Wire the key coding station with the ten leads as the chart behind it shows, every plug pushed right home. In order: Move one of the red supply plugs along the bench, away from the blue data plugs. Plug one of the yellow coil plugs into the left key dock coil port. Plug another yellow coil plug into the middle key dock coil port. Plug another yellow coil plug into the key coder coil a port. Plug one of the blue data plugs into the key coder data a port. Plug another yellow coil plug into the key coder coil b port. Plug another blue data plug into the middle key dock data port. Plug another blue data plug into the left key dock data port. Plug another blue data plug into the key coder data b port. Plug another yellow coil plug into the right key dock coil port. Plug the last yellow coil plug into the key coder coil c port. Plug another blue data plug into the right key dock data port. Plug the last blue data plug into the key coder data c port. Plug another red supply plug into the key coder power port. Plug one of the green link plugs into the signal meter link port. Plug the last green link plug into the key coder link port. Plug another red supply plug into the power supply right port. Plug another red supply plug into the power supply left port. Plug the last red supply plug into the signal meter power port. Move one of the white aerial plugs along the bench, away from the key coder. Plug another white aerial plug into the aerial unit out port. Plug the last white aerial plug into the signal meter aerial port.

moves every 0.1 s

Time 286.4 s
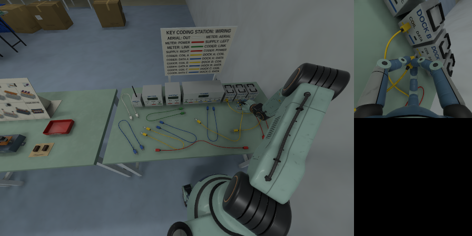C556 R624675402494561579585461536006t500486645i503501642m488509646e599561321 E489556

R516519515501505499500
R505511509
hold
Rt499512494i496497498m514486490
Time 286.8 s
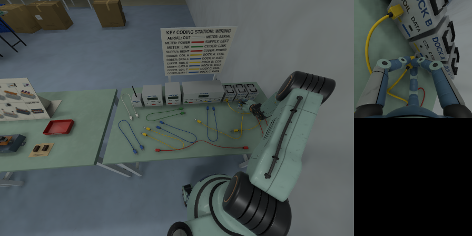C556 R629680406498561580586460533006t500486645i503501642m488509646e601567323 E489556

Rt499510495i499499499m511487491
R500501501501500500500t499510495
R498501504507499500500t499510495
R496501506513499501500t499510495i499499500
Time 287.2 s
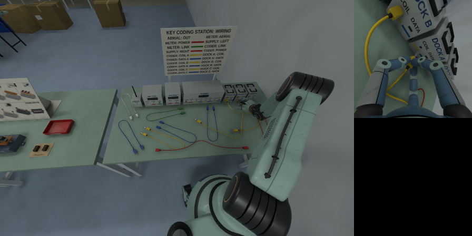C556 R629680407498559581586460532006t500486645i503502642m488509646e601569324 E489556

R497501505510499501500t499511494i498499499m513487491
R500501504t499513494i496497498m514485490
Rt499510495i499499500m512487492
R500502502t499510495
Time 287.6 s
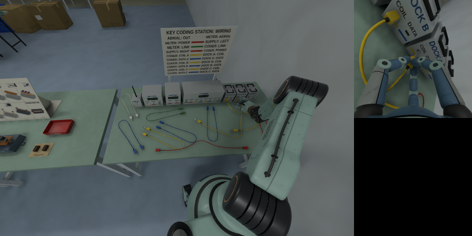C556 R628680409496550587586457528006t500486645i504502643m488509646e602572324 E489556

R500501504t499511494m512487491
R500500504t499511494
R500500503
R500500501
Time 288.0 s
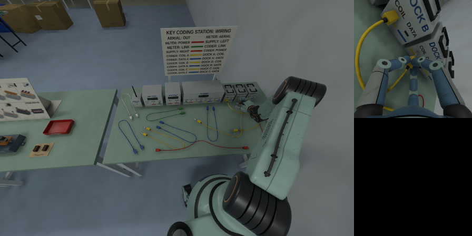C556 R628680411496550587586457528006t500486645i504502643m488509646e602573325 E489556

hold
Rt499511494i500499500
Rt499513493i497498498m514485489
R500500502t499517490i491494493m520482484
R500500505t499518489i490494493m521481483
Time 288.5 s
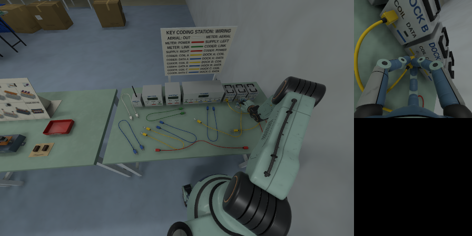C556 R628680411496550587586457528006t500486645i503501642m488509646e602573325 E489556

R500500506t499518489
R499500506t499518490
R499500505t499518490i491495494
R500500506t499519489i490494493m522480481
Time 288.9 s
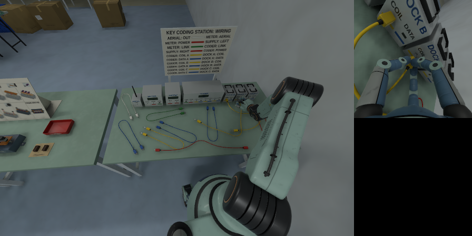C556 R628680413496550587586457528005t500487645i503501642m488509646e602574326 E489556

R500500507t499521486i487492490m525479478
R499501507t499524485i484491488m528477475
R499501507t499525483i483490486m529477473
R499500508t499525484i484490487
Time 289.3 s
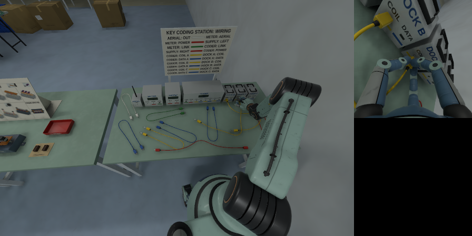C556 R628680415496550587586457528005t500487644i503501642m488509645e601575326 E489556

R499501510t499524484
R499501511t499524484
R499501511t498524484i485491488
R499501510t498524484
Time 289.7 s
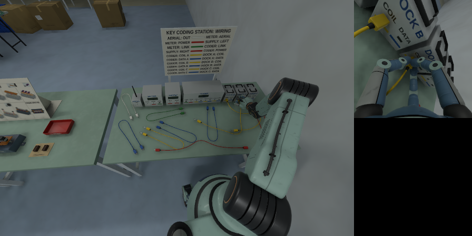C556 R628680418496550587586457528004t500487644i503501642m488509645e600576327 E489556

Rt498524484
Rt498524484i485491489
Rt498524484
Rt498524484m530477472
Rt498524484i486491489
R500501501t498524484
R500501498t498524484
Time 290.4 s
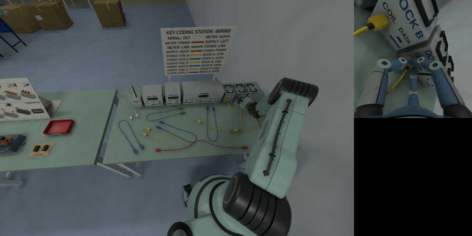C556 R628680418496550587586457528005t500487644i503501642m488509645e600576327 E489556

R500501497t498525484
Rt498523486i488493492m527477475
Rt498524484i487492490m528476473
Rt498525484i485491489m529476472
Rt499519488i489493492m524480480
R500500498t500507497i496498498m509493495
R500500497t500499500i501501500m499500500
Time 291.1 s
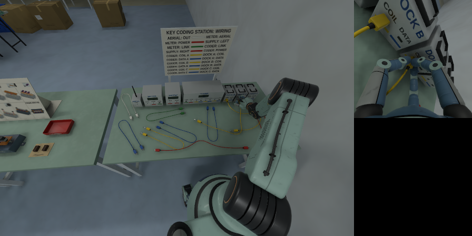C556 R628680417496549587586457528006t500486645i503502643m488510646e601576327 E489556

R500499496t500497500i503502500m497501500
R500496494t500495499i505502500m496502499
R497488489498500501500t500492501i513507503m493501500
R493480485494499502500i513507503
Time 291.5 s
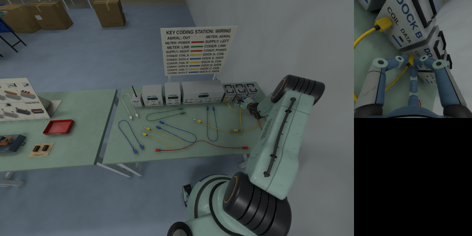C556 R627677413496552586586459529021t500479645i511506644m482512646e600572325 E489556

R484477483487494502500t500497502i510506503m497500501
R475479481480489502500t500499501i506504502m499499501
R470484482476488498500
R468489483475489492500
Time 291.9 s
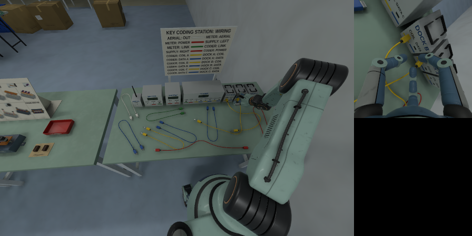C556 R615669405485574566580470551029t500477647i519511646m480512647e594556322 E489556

R468493485477490487500
R467495487480490484500
R466497486484491481500
R465497485489490479500
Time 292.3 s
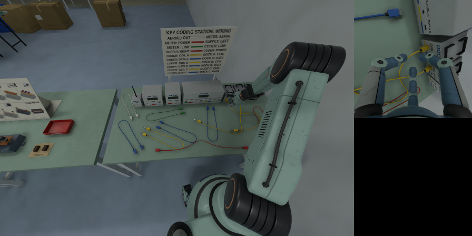C556 R601668398499590543564468570029t500477647i520511647m480511647e580545321 E489556

R458498482495486478500
R451500477499482477500
R448502473502480477500
R450503472505479479500
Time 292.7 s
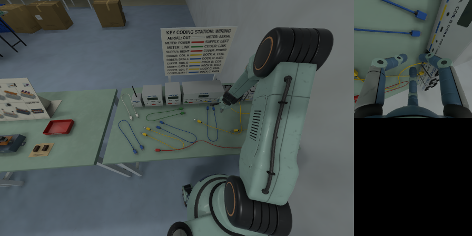C556 R581668388518587545528451583029t500477647i520511647m480511647e563537320 E489556

R460504476507481488500
R469504481507484498500
R474504484507487507500
R474504484507488513500
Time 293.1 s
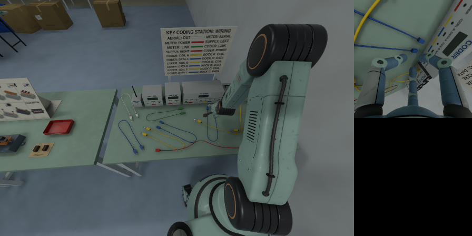C556 R567669380506581558510441580029t500477647i520511647m480511647e557535319 E489556

R474504483505489519500
R474506483502490523500
R475509483499490526500
R476512484496490529500
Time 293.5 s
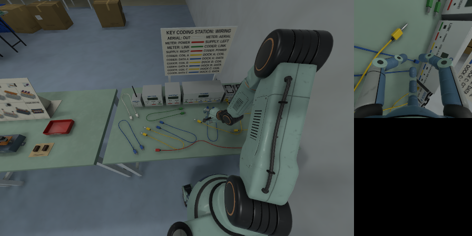C556 R554671373470575559518444581029t500477647i520511647m480511647e564538320 E489556

R479517486492489529500
R482522488490489526500
R488524492491492517500
R494523496494495508500
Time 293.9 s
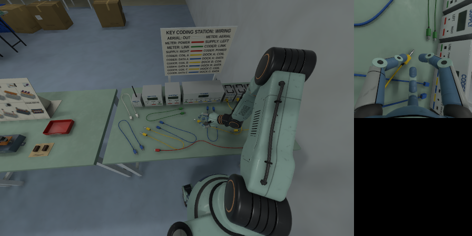C556 R545680368441567544522461590029t500477647i520511647m480511647e574551327 E489556

R498515499
hold
R501501500500500500500
hold
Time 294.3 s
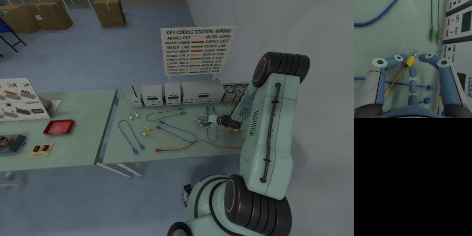C556 R545682368439567542522463590029t500477647i520511647m480511647e575555329 E489556

R500500502
R499501507500497500500
R498503511500495500500
R498507508500496500500
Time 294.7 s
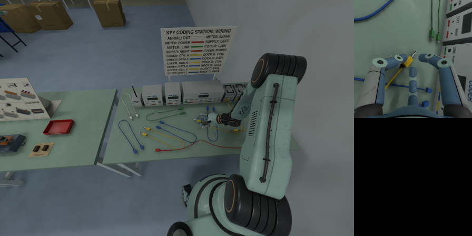C556 R544683371437567539518463591029t500477647i520511647m480511647e575556330 E489556

R499511503
R500512500
R501510500
hold
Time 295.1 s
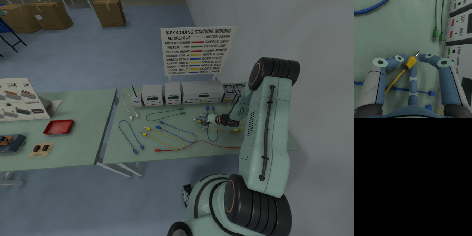C556 R544687371437567539517463591028t500479646i520511647m481512647e575560332 E489556

Rt500498501
R500503501t500497501
Rt500496502m498499500
Rt500502501i496497500m503496500
Rm503497500
Rt500503501i495497500m503497500
Rt500503501i495498500m503497500
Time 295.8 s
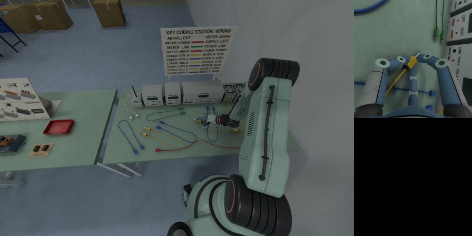C556 R544688371437567539517463591020t500483645i517509647m484510646e575561332 E489556

Rt500498501i495498500m499499500
Rt500503499i494496497m506495497
Rt500508496i488493492m514491492
Rt500513493i483490488m519487488
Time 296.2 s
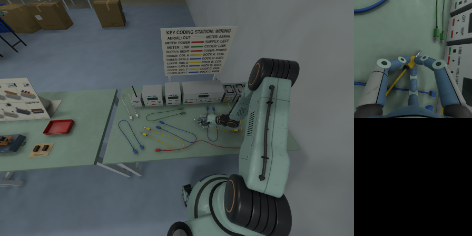C556 R544688371437567539517463591011t500486645i508504644m487510646e575561332 E489556

Rt500513493i487493491
R500501500t500514493i490494494m517486489
hold
Rm517486488
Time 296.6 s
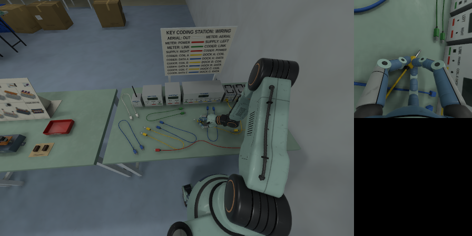C556 R544688371437567539517463591007t500487645i505503642m488510646e575561332 E489556

R500502500
R500502500500500500500
hold
R500499500m517484488
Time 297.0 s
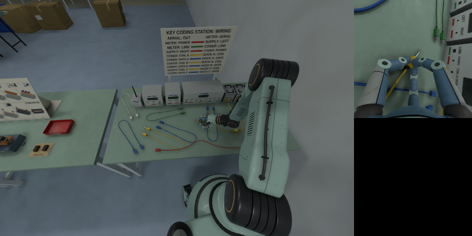C556 R544688371436566539517463591007t500487645i505503642m488510646e576561333 E489556

R502487500500502500500
R504473503500505500500
R503462512501515501500t500509496i499500500m511487492
R499458521501524502500
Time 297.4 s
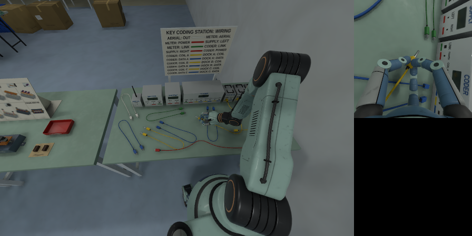C556 R545678373441566546527462589006t500486645i503502641m487509646e573552328 E489556

R495467526502530502500t500510495i498499499m512486491
R494482527502531502500t500513494i496498498m514485490
R494494528503532502500t500514492i495497497m516484488
R494503528503532501500t500515492i494497496m517484487
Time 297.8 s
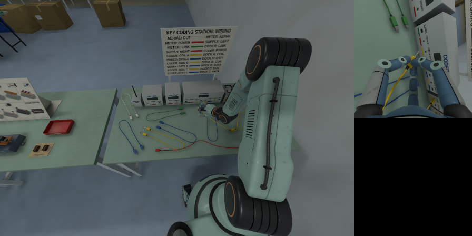C556 R544668386466563570565462566006t500486646i503502641m487509646e561544326 E489556

R494515530503531500500m517483487
R493523532503529500500
R495525527502519500500
R497522519501510500500
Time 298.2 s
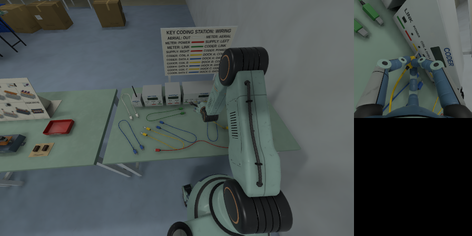C556 R543676398495561579585461536006t500486646i503502641m487509646e547553332 E489556

R499514510
Ri495497497m516482487
Rt499513493i499499499m513483489
Rt500511494i502501501m511485491
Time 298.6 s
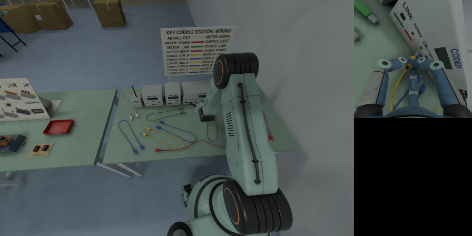C556 R543680401497560580586461533006t500486646i503502641m487509646e545557334 E489556

R500500501i502501502
R499500504502500500500
R499500506504500499500
R499501505t499509495i503502501m508488493
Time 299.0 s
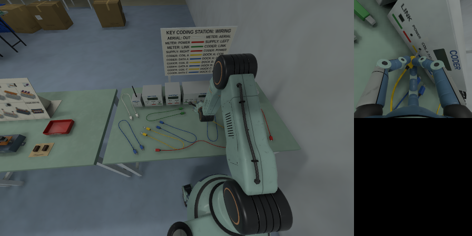C556 R542679403498558582586459532008t500486645i505503643m487509646e544558334 E489556

R500501503501500500500t499507497i504502502m507490495
R500501502i499500499m507491495
R501501502
R500501503
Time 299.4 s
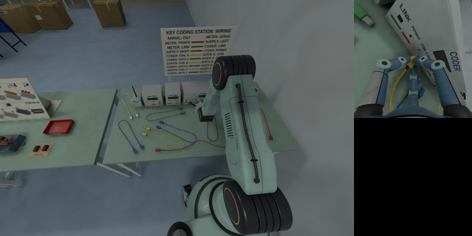C556 R543680404498557582586459531009t500485646i506504643m487509646e545559335 E489556

R500500504
R500500503
hold
hold
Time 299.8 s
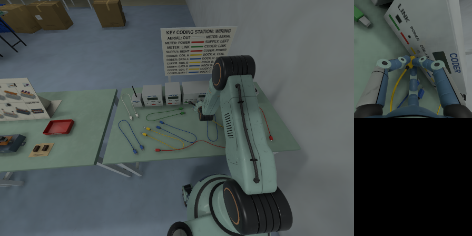C556 R543680405498557582586459531008t500485646i505503642m487509646e545559335 E489556

hold
R500500501t500511494i496497497m511488492
R500500504t500513493i494496496m512486491
R500500505m513486491
R500500505t499514492i493496495m515484488
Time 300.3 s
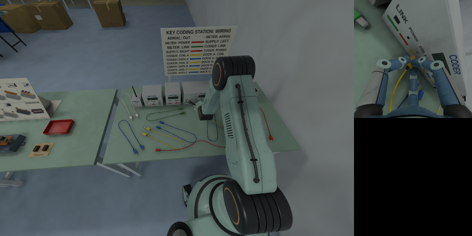C556 R542680406498557582586459531006t500486645i503502641m487509646e545560335 E489556

R499499506t499517491i490494493m519482486
R499499507t499518490i489494492m520481484
R500500507t499520488i487492490m523480481
R500501507t499523486i485491488m526479478
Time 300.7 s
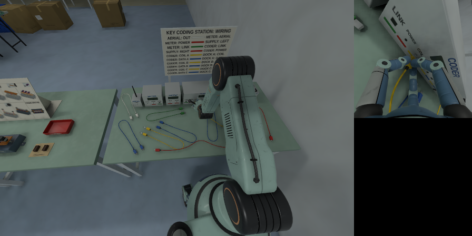C556 R542680409498557582586459531005t500486645i502501640m487508646e545560335 E489556

R500501507t499525484i482490485m529478475
R500500508
R500500509t499525484i483490486
R499501510t499525484
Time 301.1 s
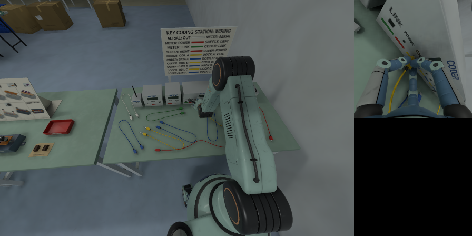C556 R542680411498557582586459531005t500486645i502501640m487508646e545560336 E489556

R499501511
R500501510
R500501509
Rt499525484i484491487m529478475
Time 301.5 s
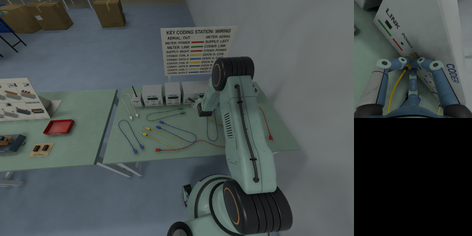C556 R542680413498558582586459531004t500486645i501501640m487508646e545561336 E489556

hold
hold
R500501502
R500501498
R500501498
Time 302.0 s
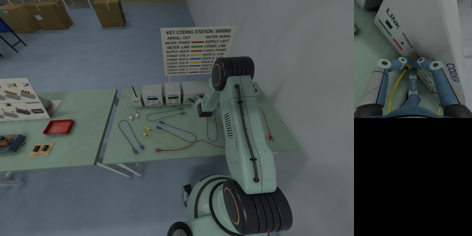C556 R542680412498557582586459531004t500486645i502501640m487508646e545561335 E489556

Rt499523485i487493490m526478477
Rt499520488i492495494m522480482
Rt499522486i489493492m525479479
Rt499518489i490494493m522484484
Rt500506497i496498498m507494496
R500501498t500499500i501500500m499500500
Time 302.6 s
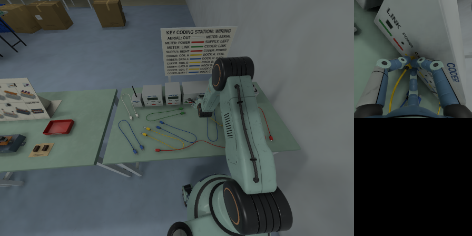C556 R542680411498557582586459531006t500485645i502501641m487509646e545561336 E489556

Rt500497500i503501500m497501500
R500500499500500500500t500495500i504502500m496502500
Rt500493501i513508504m494502500
Rt500494501i513508505
